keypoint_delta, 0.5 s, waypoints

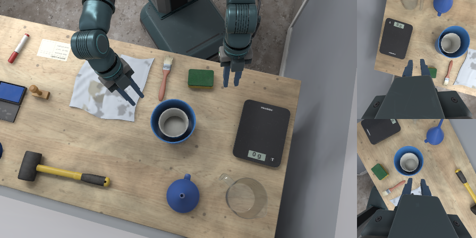R -161 844 279, 28 93 -23, -74 5 -68, 22. L 118 851 326, 1 96 -27, -99 -2 -10, 20. Camera 1095, -4 97 25, 100 4 0

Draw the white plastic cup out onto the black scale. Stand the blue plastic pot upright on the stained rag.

R534488417539475480547475472 L372494429487486472486483451
